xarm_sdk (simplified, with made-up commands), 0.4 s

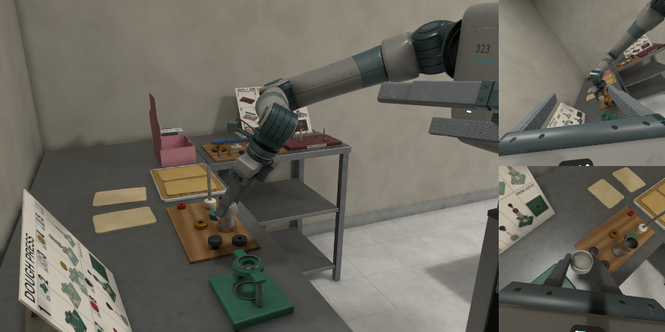R 614 -301 168, 36 -36 -86, -73 -68 -2, 55. L 489 152 477, 28 -96 -7, -87 -22 -44, 128. Base. Camera 885 560 583, -34 -88 -33, -93 36 -1
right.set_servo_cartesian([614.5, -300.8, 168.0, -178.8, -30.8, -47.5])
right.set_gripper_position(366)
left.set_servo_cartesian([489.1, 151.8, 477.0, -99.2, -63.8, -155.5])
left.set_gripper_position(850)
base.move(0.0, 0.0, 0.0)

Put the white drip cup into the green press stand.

right.set_servo_cartesian([564.8, -220.2, 182.2, -174.8, -34.2, -30.2])
right.set_gripper_position(336)
left.set_servo_cartesian([489.0, 151.7, 477.1, -99.2, -63.8, -155.5])
